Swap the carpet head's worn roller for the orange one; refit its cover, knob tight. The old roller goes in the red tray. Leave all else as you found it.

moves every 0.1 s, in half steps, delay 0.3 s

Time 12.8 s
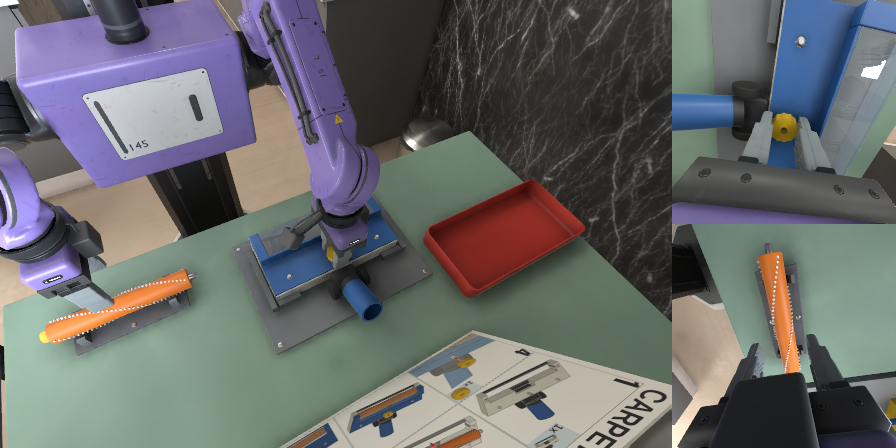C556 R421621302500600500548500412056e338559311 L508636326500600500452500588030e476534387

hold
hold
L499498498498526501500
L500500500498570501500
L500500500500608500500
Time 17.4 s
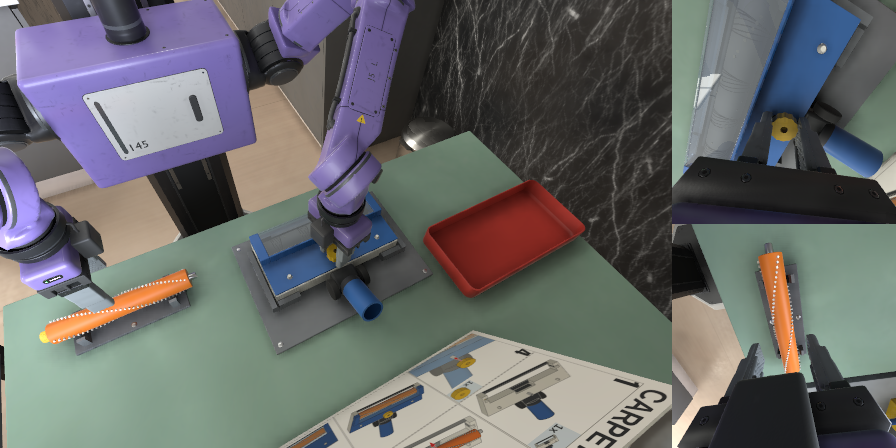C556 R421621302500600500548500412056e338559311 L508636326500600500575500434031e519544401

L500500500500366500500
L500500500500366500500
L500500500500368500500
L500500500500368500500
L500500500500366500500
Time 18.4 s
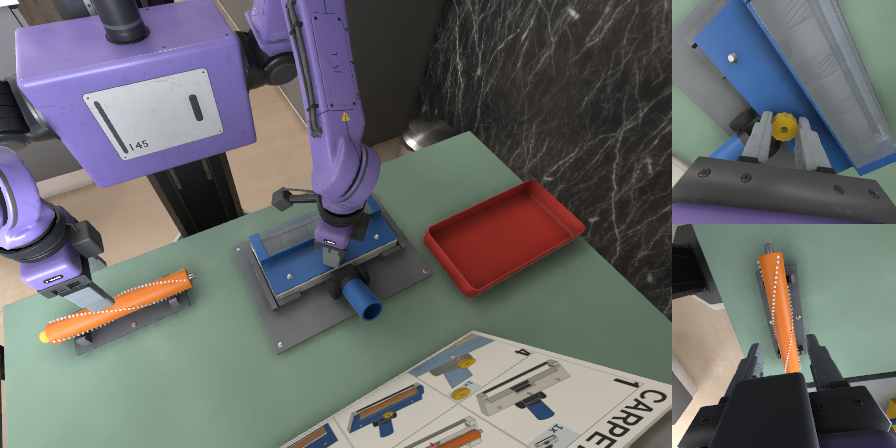C556 R421621302500600500548500412056e338559311 L508636326500600500520500598031e486533392

hold
hold
hold
L500500500500500500511
hold
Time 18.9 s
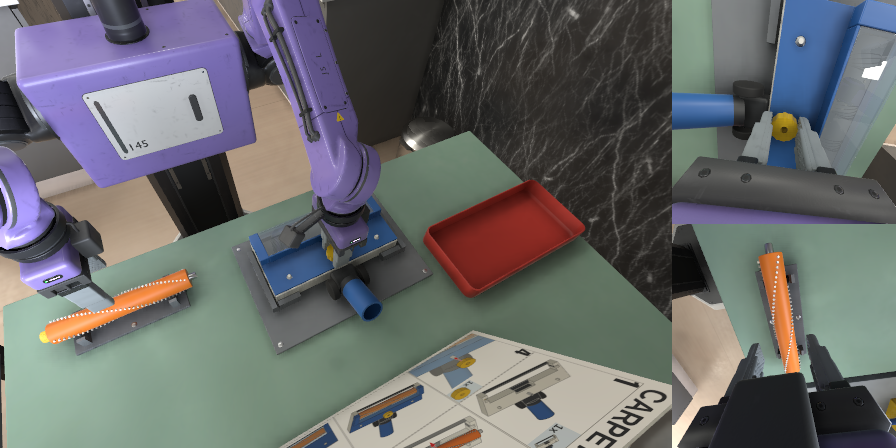C556 R421621302500600500548500412056e338559311 L508636326500600500452500588031e477534388

hold
hold
L500500500502508499500
L500500500500548500500
L500500500500592500500
L501500502500622500500
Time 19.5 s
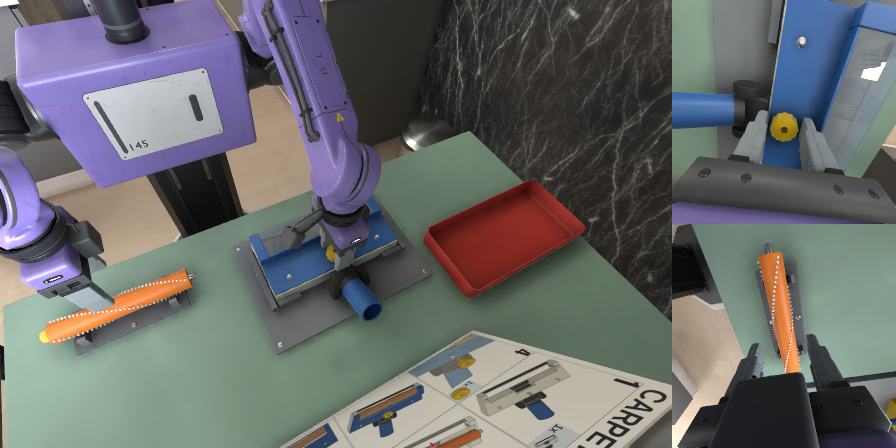C556 R421621302500600500548500412056e338559311 L508636326500600500452500588042e477534388

L501500502500632500500
L500500500500634500500
L500500500500634500500e578508525
L500500500500632500500
L500500500500632500500
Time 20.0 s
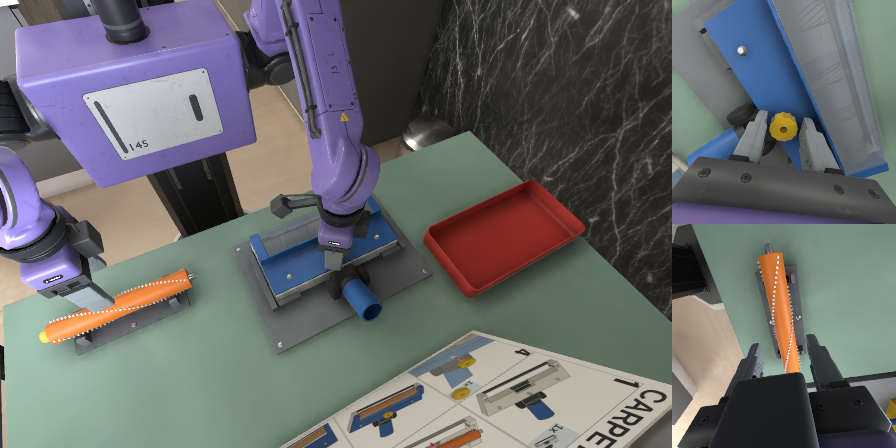C556 R421621302500600500548500412056e338559311 L508636326500600500526500596042e486533391

L500500500500634500500
L500498500500634500500
L500500500500634500500e576532521
L500500500500632500500
L500500500500632500500
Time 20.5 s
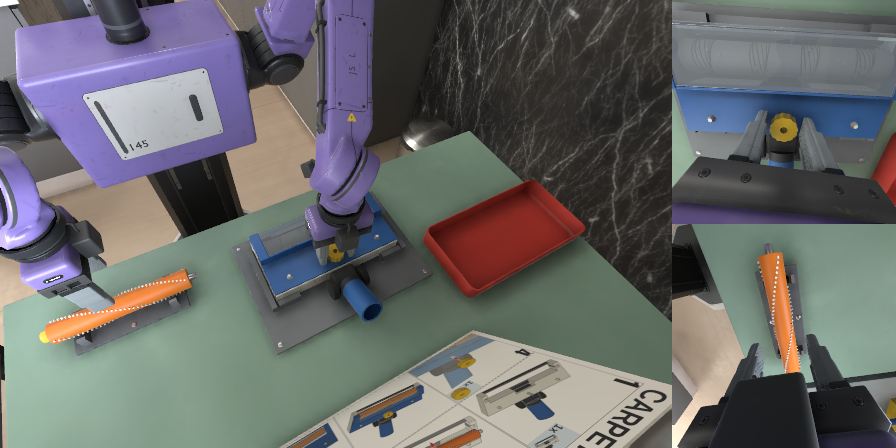C556 R421621302500600500548500412056e338559311 L508636326500600500597500525042e503536397

L500500500500632500500
L500500500500634500500e564548514
L500500500500634500500
L500500500498634501500
L500500500498634501500
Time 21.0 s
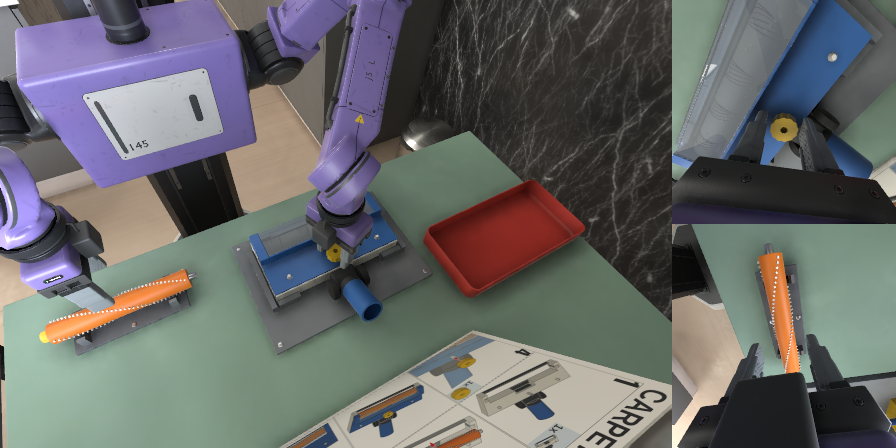C556 R421621302500600500548500412056e338559311 L508636326500600500571500429042e518544401

L500500500500634500500
L500500500500634500500e539550504
L500500500500632500500
L501502502500624500500
L501500502500586500500
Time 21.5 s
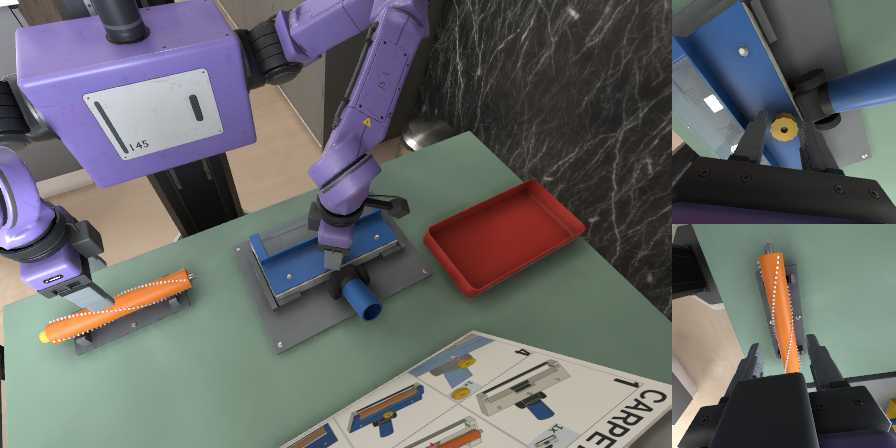C556 R421621302500600500548500412056e338559311 L508636326500600500474500403042e530555403

L500500500500544500500
hold
L500500500500502500460
L500500500500498500460
L500500500500498500463
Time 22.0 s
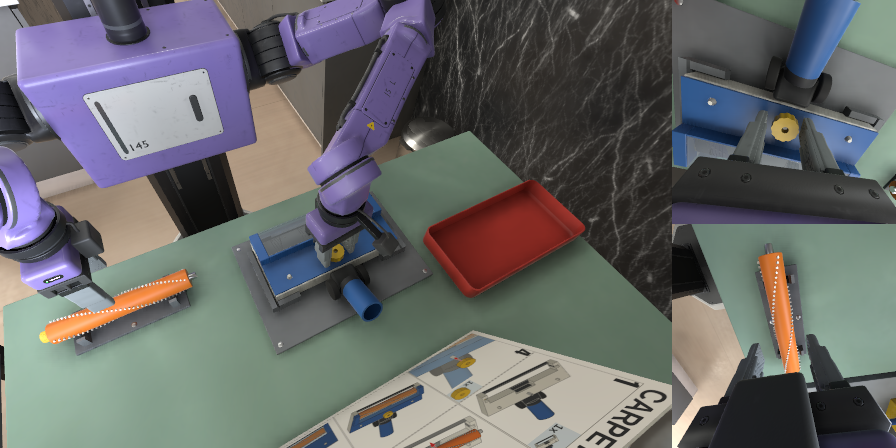C556 R421621302500600500548500412056e338559311 L508636326500600500418500443042e536562403

hold
L500500500500492500500
L500500500500454500500e496490502
L500500500500410500500
L500500500500378500500
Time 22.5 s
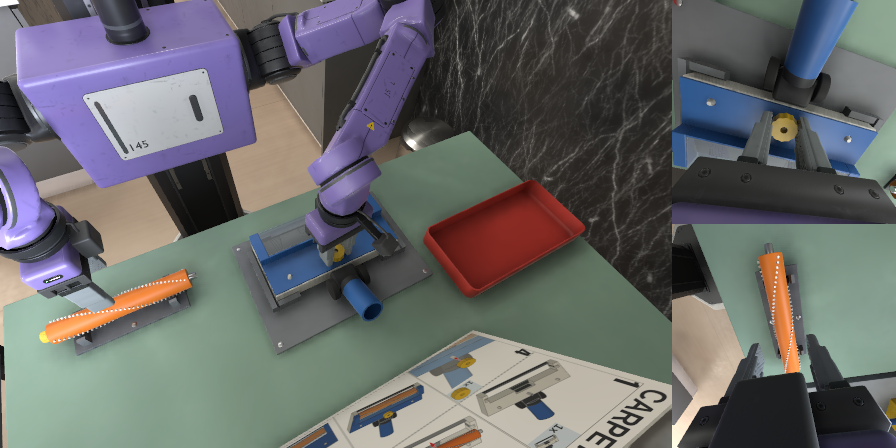C556 R421621302500600500548500412056e338559311 L508636326500600500418500443031e536562403

L500500500500368500500
L500500500500366500500e463454497
L500500500500366500500
L500500500500366500500
L500500500500366500500e450452493
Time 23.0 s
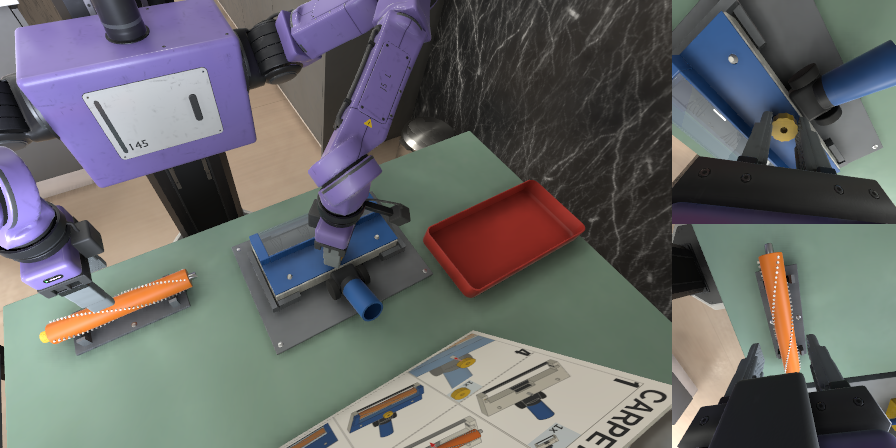C556 R421621302500600500548500412056e338559311 L508636326500600500480500402031e532556403

L500500500500366500500
L500500500500366500500
L500500500500366500500e436458486
L500500500502366499500
L500500500502366499500
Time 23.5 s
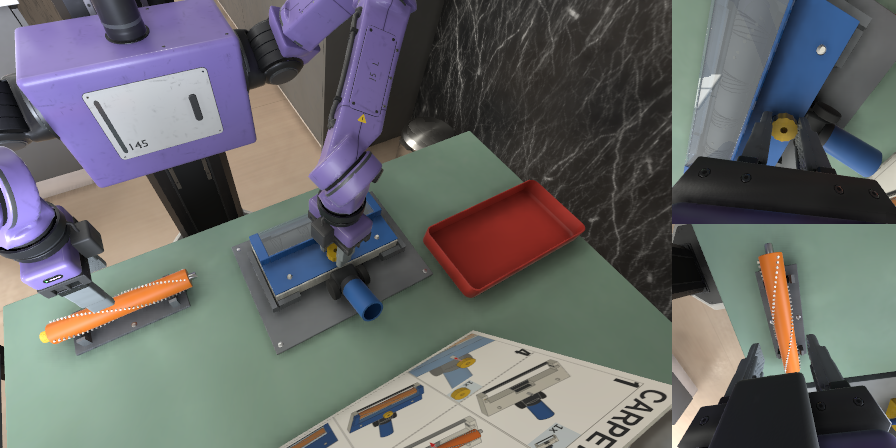C556 R421621302500600500548500412056e338559311 L508636326500600500575500434031e521546401

L500500500500366500500
L500500500500366500500e429474481
L500500500500366500500
L500500500500366500500
L500500500500366500500
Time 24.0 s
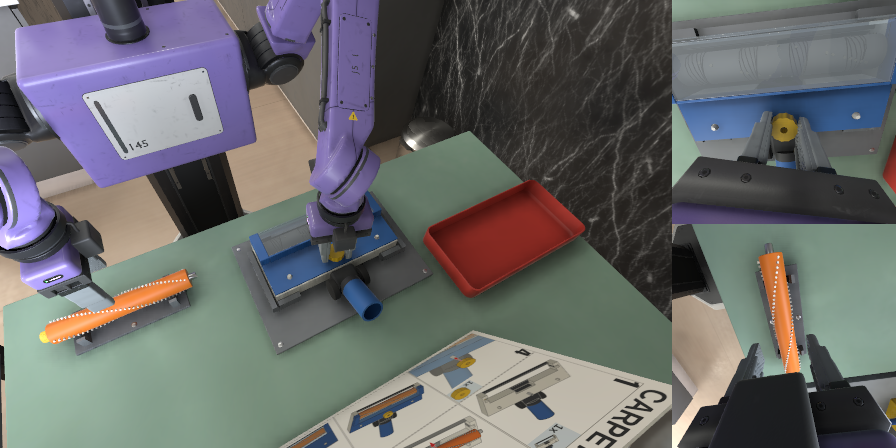C556 R421621302500600500548500412056e338559311 L508635326500600500595500532031e505537398

L500500500500368500500
L500500500500368500500
L500500500500366500500
L502500499500374500500
L502500499500412500500
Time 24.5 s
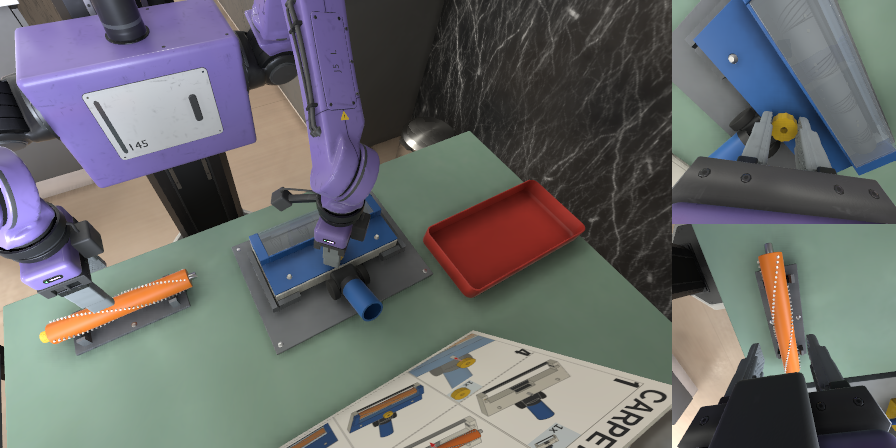C556 R421621302500600500548500412056e338559311 L508635326500600500520500598031e488533392

hold
hold
hold
L500500500500500500500
hold
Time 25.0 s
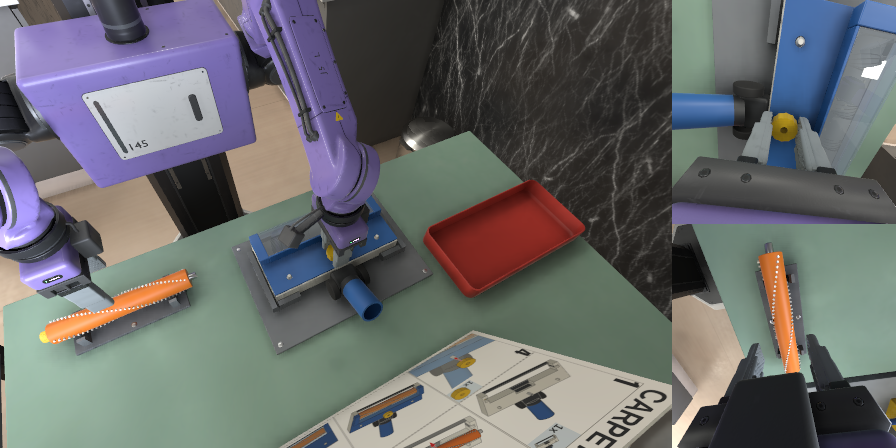C556 R421621302500600500548500412056e338559311 L508635326500600500452500588031e476534388

L500500500500500500511
hold
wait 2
L501500502500508500500
L501500502500546500500e530496512
L500500500500590500500
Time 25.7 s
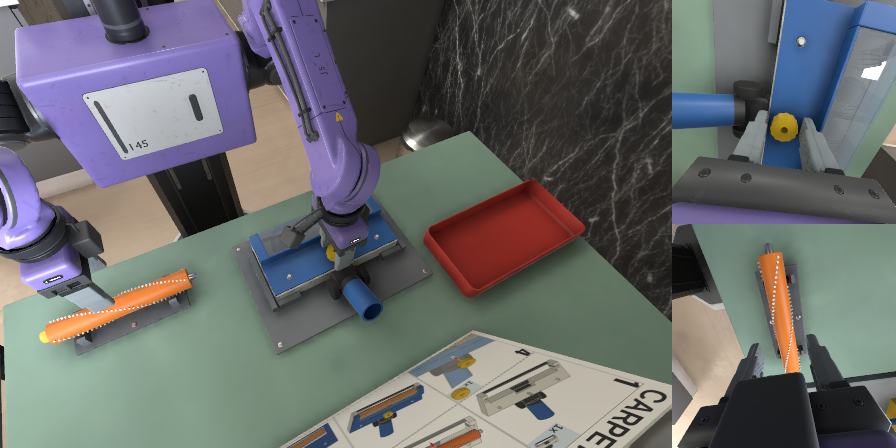C556 R421621302500600500548500412056e338559311 L508635326500600500452500588042e476534388

L500500500500622500500
L500500500500632500500
L500500500500634500500
L500500500500634500500
L500500500500634500500
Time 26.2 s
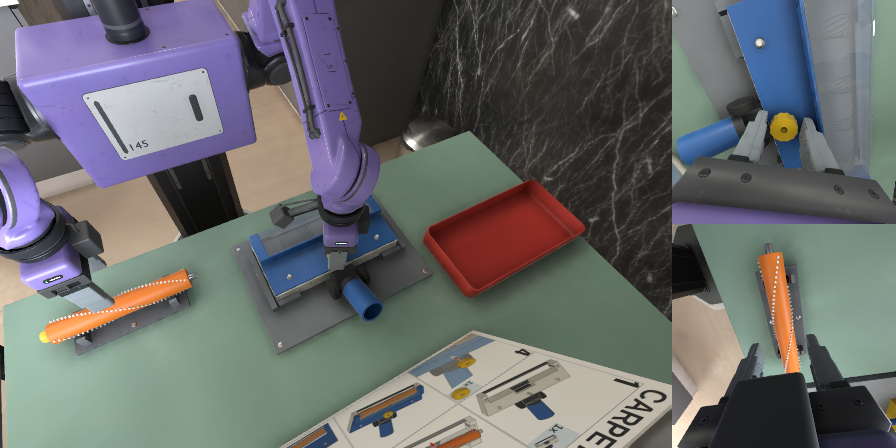C556 R421621302500600500548500412056e338559311 L508635326500600500505500600042e483533391

L500500500500634500500e580518524
L500500500500634500500
L502498499500634500500
L500500500500632500500
L500500500500632500500
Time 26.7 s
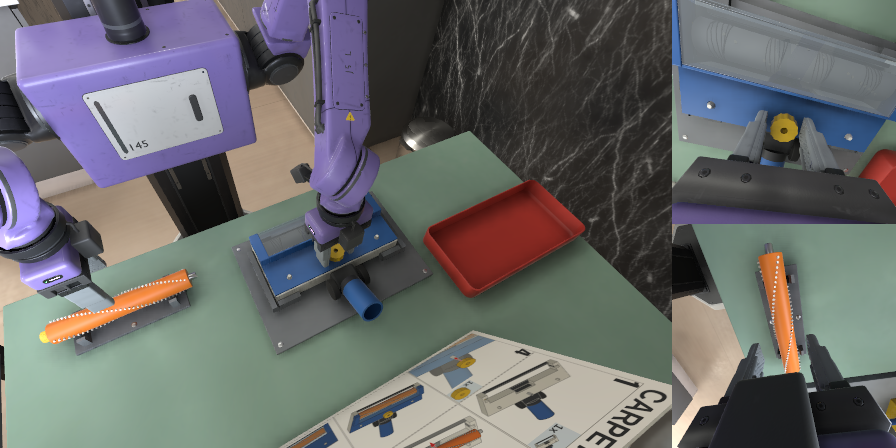C556 R421621302500600500548500412056e338559311 L508635326500600500589500545042e499535396

L500500500500634500500e570542518
L500500500500634500500
L500500500500634500500
L500500500500632500500
L500500500500632500500e555550509
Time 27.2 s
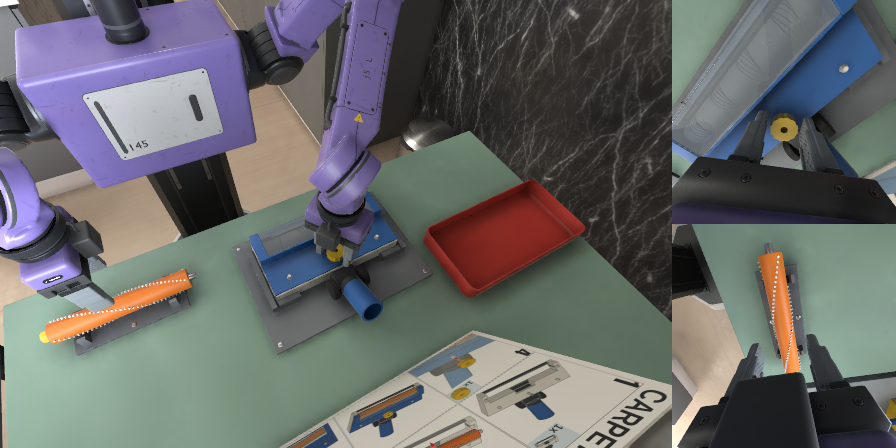C556 R421621302500600500548500412056e338559311 L508635326500600500584500445042e516542400

L500500500498634501500
L501500502498634501500
L501500502500634500500
L500500500499634498500
L500500500500626500500e529546502
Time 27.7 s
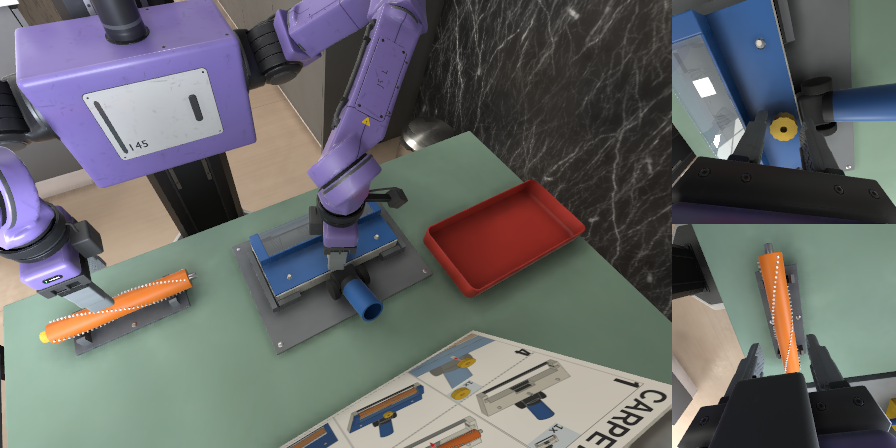C556 R421621302500600500548500412056e338559311 L508635326500600500495500400042e529553402

L500500500500586500500
L500500500500542500500
hold
L498500501500502500460
L498500501500500500460
